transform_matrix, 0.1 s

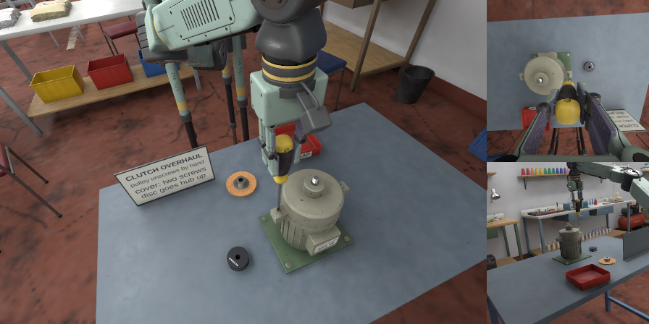R 826 5 333, 0 0 -100, 0 -100 0, 31. Base. Camera 1074 -124 628, -66 16 -74, 32 95 -8
matrix: 1.000 0.003 0.001 0.826 0.003 -1.000 -0.003 0.005 0.001 0.003 -1.000 0.333; gripper: 0.031
base: 0.000 0.000 0.000

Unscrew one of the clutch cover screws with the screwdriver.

matrix: 0.876 -0.482 0.001 0.826 -0.482 -0.876 -0.004 0.005 0.003 0.003 -1.000 0.334; gripper: 0.022
